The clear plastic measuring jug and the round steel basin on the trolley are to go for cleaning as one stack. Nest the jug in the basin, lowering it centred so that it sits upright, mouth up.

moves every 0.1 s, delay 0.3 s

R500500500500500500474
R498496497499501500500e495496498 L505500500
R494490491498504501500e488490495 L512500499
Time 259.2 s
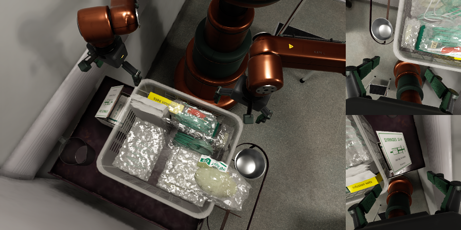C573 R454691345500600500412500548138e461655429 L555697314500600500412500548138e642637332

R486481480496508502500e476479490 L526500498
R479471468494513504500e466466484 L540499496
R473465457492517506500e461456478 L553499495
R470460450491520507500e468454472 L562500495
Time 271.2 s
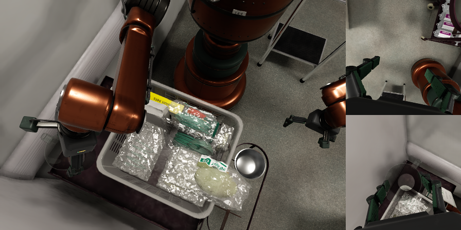C573 R436652273456588483464500593094e485627364 L634750305500600500412500548138e697642354

R570465492500488500500
R572469494500488500500
R573472495500488499500
R574476497500488499500
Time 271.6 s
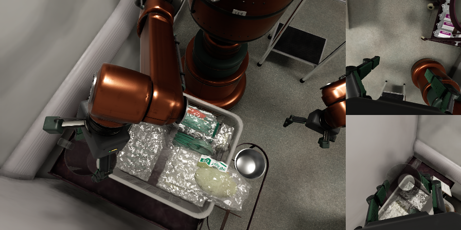C573 R458638268458588477452500588094e497617363 L634750305500600500412500548138e697642354

R575479498500488499500
R577482499500488500500
R577484500500488500500
R577488502500488500500
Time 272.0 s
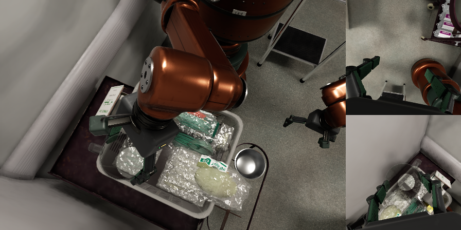C573 R477630266461588473443500582094e505613363 L634750305500600500412500548138e697642354

R577491503500487500500e531496505
R578494505500487500500
R577497506500487500500
R578501507500487499500
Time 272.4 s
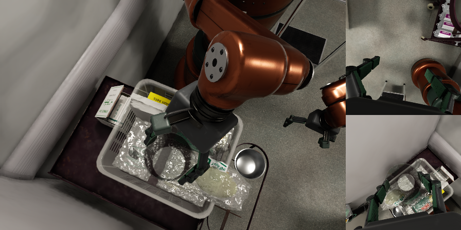C573 R501625266465588468433500574094e516610364 L634750305500600500412500548138e697642354

R578504508500487499500
R577509509500487499500
R576512510500488500500
R575518511500488500500
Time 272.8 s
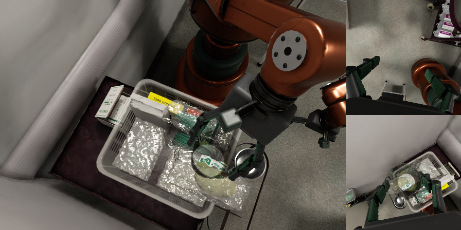C573 R527624267470588463422500563094e528610366 L634750305500600500412500548138e697642354

R573523513500488500500e521517505
R570529514500488499500e511524501
R566536514500487499500e502529498
R561544514500487499500e497531495
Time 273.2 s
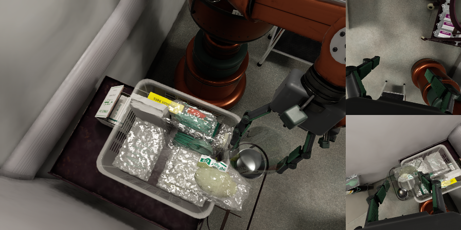C573 R548627269474588460416500554094e536612368 L634750305500600500412500548138e697642354

R557550514500487499500e492531494 L499499500
R550558515500488499500e487533493
R543564514501488499500e482532493
R533569512501488499500e477531491
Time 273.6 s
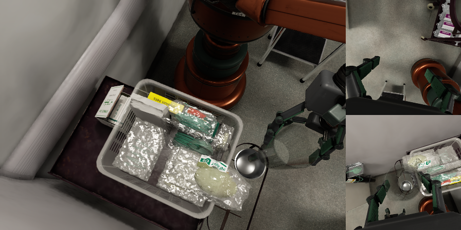C573 R571639273480588456409500541094e539622367 L634749305500600500412500548138e697642354

R525573510501488499500e472527490
R515576507501489500500e468522491
R507578505501489500500e467524493
R500579503501490500500e470531496
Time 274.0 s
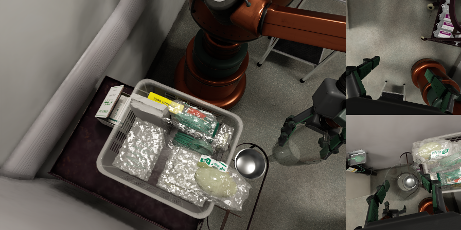C573 R584655276485588454405500531094e535629366 L634750305500600500412500548138e697643354

R495579501501490499500e471539499
R491578499501490499500e475542501
R487575497501490499500
R485570496500492500500
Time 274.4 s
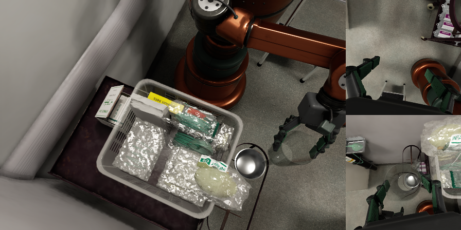C573 R588679277490587453402499519094e526637364 L634749305500600500412500548138e697642354

R484563495500494500500
R485554495
R486545495
R489534496
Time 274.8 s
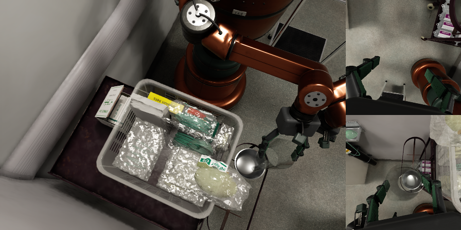C573 R585702277496588453400500509094e518650364 L634750305500600500412500548138e697642354

R491524498
R495514499
R497507500
hold
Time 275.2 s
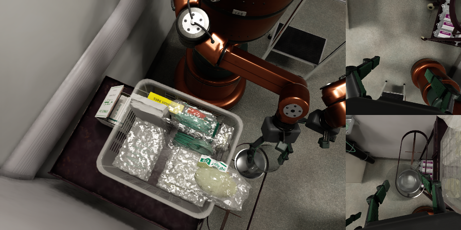C573 R580718275497588453400500506094e516658366 L634750305500600500412500548138e697642354

hold
hold
hold
hold
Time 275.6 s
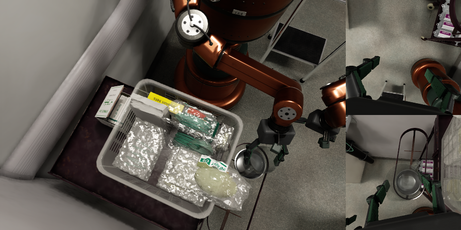C573 R579721274497588453400500506094e516660367 L634750305500600500412500548138e697642354

hold
R500498501
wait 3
R499499500
hold
hold
R496507501
R493515501e494505501
R493525502
R494530501
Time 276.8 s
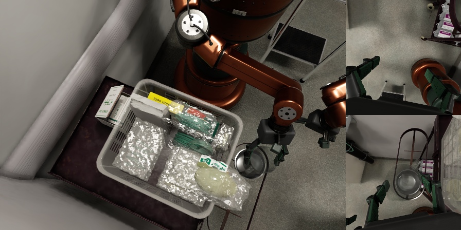C573 R579721274497588453400500506094e516660367 L634750305500600500412500548138e697642354

R497532501
R499530501
R499526501
R499521501
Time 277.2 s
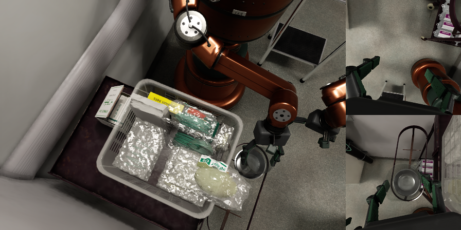C573 R577728275497588453400500506094e515664368 L634750305500600500412500548138e697642354

R499515501
R500511501
R500507501
hold
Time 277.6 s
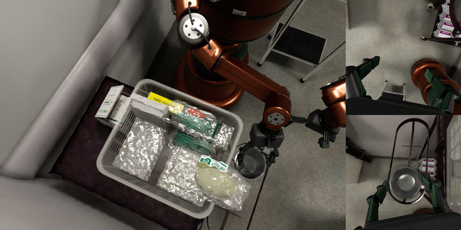C573 R577736275497588453400500506094e517667369 L634750305500600500412500548138e697642354

R500501500
hold
hold
hold
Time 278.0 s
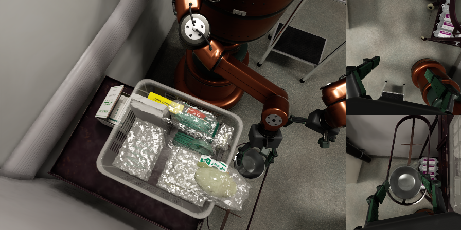C573 R577739275497588453400500506094e518668370 L634750305500600500412500548138e697642354

R500501500500500500521
hold
hold
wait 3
R499500500
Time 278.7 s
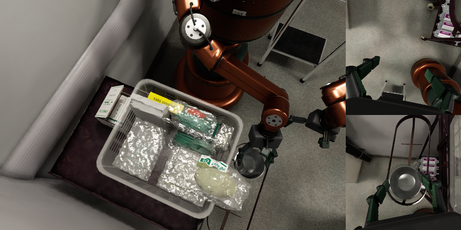C573 R577739275497588453400500506094e518668370 L634750305500600500412500548138e697642354

hold
hold
hold
R500496500
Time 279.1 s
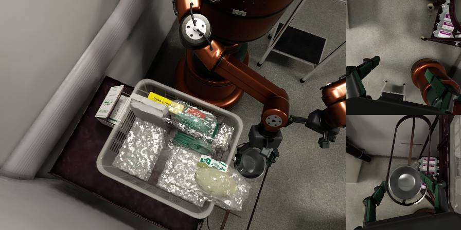C573 R577739275497588453400500506109e518668370 L634750305500600500412500548138e697642354

R500489501
R500478501
R500466501e489484492
R504455501e491478491
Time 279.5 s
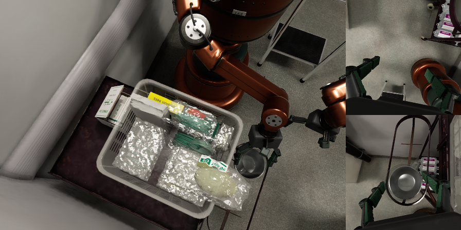C573 R577738275497588453400500506115e518668370 L634750305500600500412500548138e697642354

R509446502e495473490
R513446503e500474492
R514454504e504477493
R511468504
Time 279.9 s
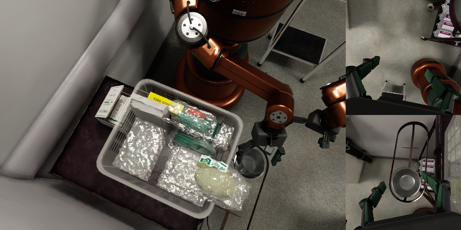C573 R578727275497588453400500506115e515662367 L634750305500600500412500548138e697642354

R507482502
hold
hold
hold
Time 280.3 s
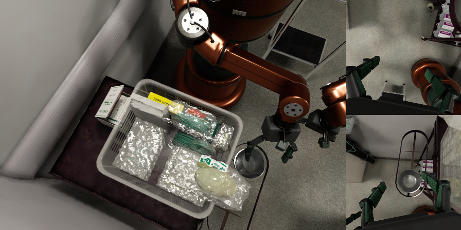C573 R582715276497588453400500506115e516656366 L634750305500600500412500548138e697642354

hold
hold
hold
hold
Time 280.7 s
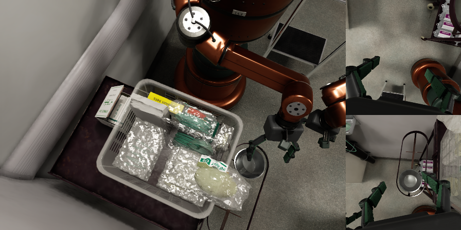C573 R582714276497588453400500506115e516656365 L634750305500600500412500548138e697642354

hold
hold
hold
hold
